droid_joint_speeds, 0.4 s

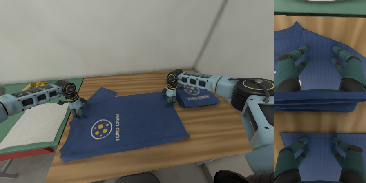R joints 88 44 -109 74 -86 70 28, 554 -293 21, 1 0 -100, -100 -2 -1, 61, tips 19 -38 131, 19 39 131, -19 38 131, -19 -39 131. L joints 91 46 -113 78 -85 68 32, 540 293 22, 0 0 -100, 100 2 0, 61, tips 18 39 131, 19 -39 131, -19 -38 131, -19 38 131. Torso joints 674. Base. Camera 135 -12 576, 69 -10 -71, -14 -99 0

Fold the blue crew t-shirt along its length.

[-0.02, -0.01, 0.00, -0.02, 0.00, -0.02, -0.01, 0.45, 0.000, 0.000, 0.000, 0.000, 0.000, 0.000, 0.000, 0.000, 0.000, 0.000, 0.000, 0.000, -0.02, -0.02, 0.00, -0.02, -0.01, -0.02, 0.00, 0.45, 0.000, 0.000, 0.000, 0.000, 0.000, 0.000, 0.000, 0.000, 0.000, 0.000, 0.000, 0.000, 0.000, 0.000, 0.000, 0.000]
